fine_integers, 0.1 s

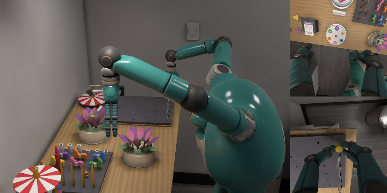R 254 -613 66, 1 0 -100, -99 10 -1, 10, tips 0 -15 145, 12 13 146, -12 11 146. L 489 375 440, 0 1 -100, 0 -100 -1, 126, tips 0 75 145, 12 -74 147, -12 -74 147. Base. Camera 344 1600 1148, 2 -89 -45, -100 -2 -2
25372,-61329,6598,-21024,23240,-88,1023,0,-1511,14509,1151,1301,14649,-1152,1142,14611,48887,37463,44022,-31321,8,64,12610,0,7514,14545,1152,-7406,14654,-1151,-7406,14654,0,0,0

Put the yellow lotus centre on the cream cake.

25367,-61325,6803,-21023,23235,-100,0,0,-1066,14362,1152,830,14510,-1151,792,14527,48881,37469,44028,-31322,8,61,12610,0,7515,14544,1151,-7407,14654,-1152,-7406,14654,-2,17,2
